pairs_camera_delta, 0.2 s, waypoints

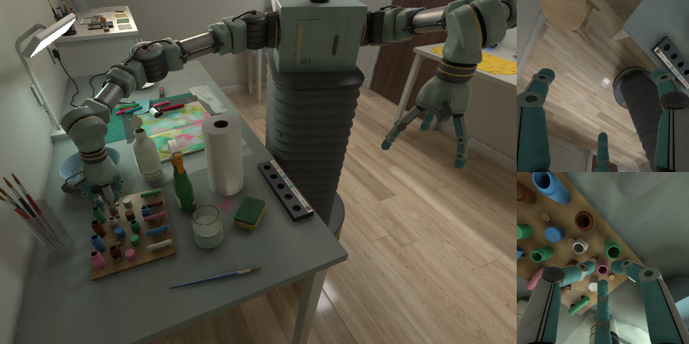R -423 85 816, -6 81 58, -62 -49 61, 28, tips 0 -22 147, 19 11 147, -19 11 147. L 365 -64 638, 0 77 64, -100 4 -4, 142, tips 0 82 147, 71 -41 147, -71 -41 147. Base. Camera 648, 0 -77 -64

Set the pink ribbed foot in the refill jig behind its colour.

R: position x=+0 y=+8 z=+7 grip=+1 thumb thumb_x=+0 thumb_y=+0 thumb_z=+0 index index_x=+0 index_y=+0 index_z=+0 middle middle_x=+0 middle_y=+0 middle_z=+0 | L: position x=+0 y=+0 z=+0 rotation rx=-0.1 ry=+0.0 rz=+0.0 | base forward=+0 left=+0 turn_left=+0.1
